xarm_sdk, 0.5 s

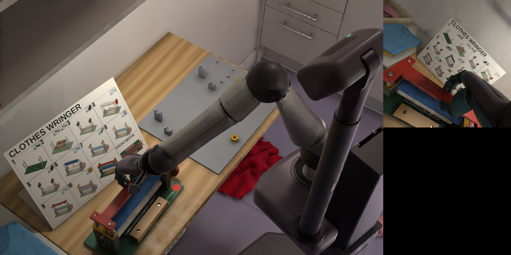R 382 432 173, 1 0 -100, 94 33 1, 24, tips 15 27 124, 23 66 125, 6 66 125, -10 43 56, -22 41 51. Base. Camera -411 838 1534, 49 -39 -78, -62 -78 0
arm.set_servo_cartesian([381.5, 432.3, 173.1, 179.3, 0.2, 109.5])
arm.set_gripper_position(211)
arm.move_thumb(14.8, 26.7, 124.1)
arm.move_index(23.0, 65.6, 125.4)
arm.move_middle(6.1, 65.5, 125.4)
arm.move_ring(-9.9, 42.9, 55.6)
arm.move_little(-21.8, 41.5, 51.0)
base.move(0.0, 0.0, 0.0)

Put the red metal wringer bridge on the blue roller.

arm.set_servo_cartesian([381.5, 431.4, 168.8, 179.3, 0.3, 109.5])
arm.set_gripper_position(75)
arm.move_thumb(18.9, 58.9, 112.1)
arm.move_index(22.0, 48.7, 119.5)
arm.move_middle(5.1, 48.6, 117.4)
arm.move_ring(-10.0, 43.2, 55.2)
arm.move_little(-21.2, 40.6, 51.8)
base.move(-0.1, 0.0, 0.0)
